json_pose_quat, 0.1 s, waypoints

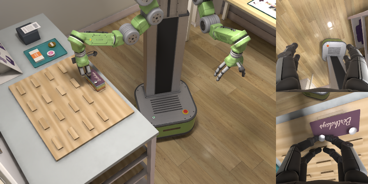R 197 -558 84, 0 0 -100, 97 23 0, 15, tips 18 -15 146, 18 15 146, -18 9 144, -18 -9 144. L 394 234 98, 0 0 -100, 0 -100 0, 126, tips 18 74 147, 18 -74 147, -18 -74 147, -18 74 147. Base. Camera 1410 -466 1285, -64 11 -76, 20 98 -2
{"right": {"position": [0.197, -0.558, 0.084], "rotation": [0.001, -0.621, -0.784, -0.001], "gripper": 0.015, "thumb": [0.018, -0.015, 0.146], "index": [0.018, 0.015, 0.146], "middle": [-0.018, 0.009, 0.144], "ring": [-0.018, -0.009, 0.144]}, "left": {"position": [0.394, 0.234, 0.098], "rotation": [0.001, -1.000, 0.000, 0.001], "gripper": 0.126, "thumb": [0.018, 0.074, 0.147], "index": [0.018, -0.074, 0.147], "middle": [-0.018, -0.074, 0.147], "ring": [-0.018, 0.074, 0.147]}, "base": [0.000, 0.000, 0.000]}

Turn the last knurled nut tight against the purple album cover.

{"right": {"position": [0.182, -0.554, 0.084], "rotation": [0.001, -0.906, -0.423, -0.001], "gripper": 0.000, "thumb": [0.018, -0.011, 0.145], "index": [0.018, 0.009, 0.144], "middle": [-0.018, 0.010, 0.144], "ring": [-0.018, -0.010, 0.144]}, "left": {"position": [0.394, 0.234, 0.099], "rotation": [0.000, -1.000, 0.000, 0.000]}, "base": [0.000, -0.001, 0.000]}
